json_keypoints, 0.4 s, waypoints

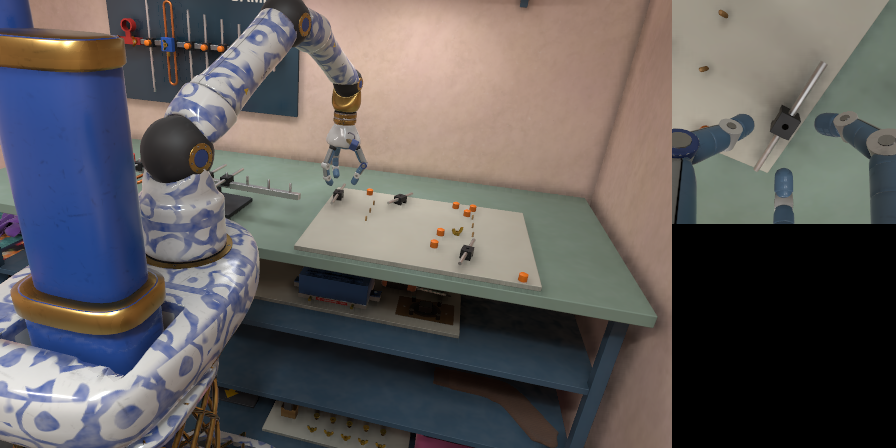R 609 -145 73, -1 1 -100, 0 100 1, 60, tips 0 -37 147, 33 19 146, -33 19 147. Base. Camera -607 -417 500, 89 20 -41, 25 -97 6
{"arm": {"points": [609.8, -146.5, 192.9, 608.6, -184.8, 72.4, 608.5, -105.0, 73.5], "thumb": [0.0, -37.5, 146.6], "index": [33.4, 18.7, 146.2], "middle": [-32.9, 18.8, 146.5]}, "base": [0.0, 0.0, 0.000]}

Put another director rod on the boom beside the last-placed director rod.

{"arm": {"points": [610.6, -145.8, 177.6, 609.8, -179.7, 57.2, 609.2, -109.0, 58.0], "thumb": [0.0, -32.5, 146.6], "index": [29.4, 16.7, 146.2], "middle": [-28.9, 16.8, 146.5]}, "base": [0.0, -0.2, 0.000]}
